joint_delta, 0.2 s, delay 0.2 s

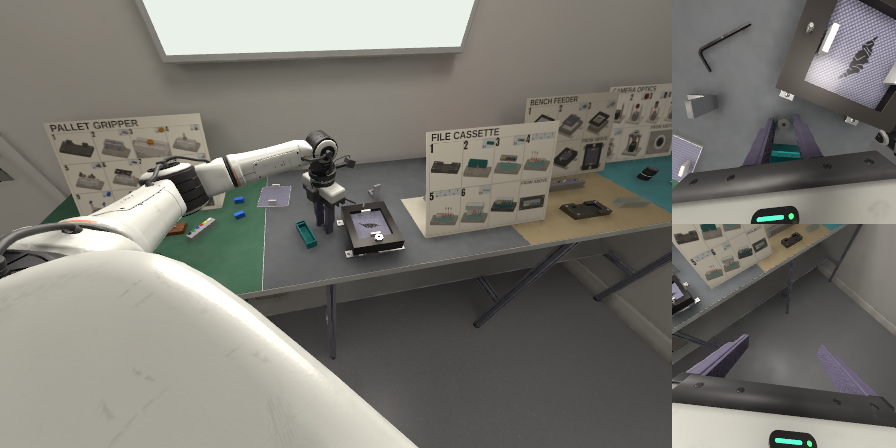R joints 47 130 -12 142 -58 62 36, 326 -328 324, 56 4 -83, 0 -100 -5, 128. L joints 59 52 -60 82 -109 92 12, 510 368 15, 0 0 -100, -22 -97 0, 34. Torso joints 401. Base. Head 36 45. Camera 135 48 513, 57 42 -71, 59 -80 0

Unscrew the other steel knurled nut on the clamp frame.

R501500499500500500499500 L510503499506506508449499 B500500500 E499500
